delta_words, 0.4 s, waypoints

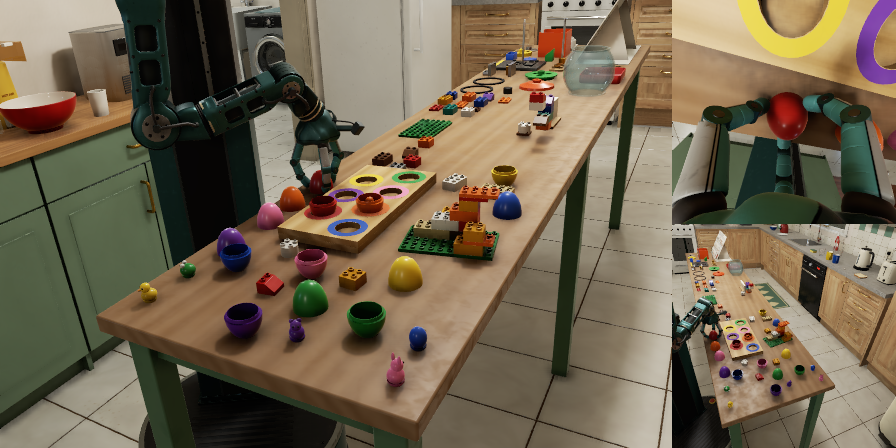R -69 468 1263, 0 100 0, -72 0 -70, 47, tips 0 -28 153, 30 17 153, -29 17 153. Base. Camera 487, -3 41 91, 100 8 0

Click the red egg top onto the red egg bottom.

R right 1 up 30 near 16 cw 1 close 19t500521490i473485487m527484486 B500500500
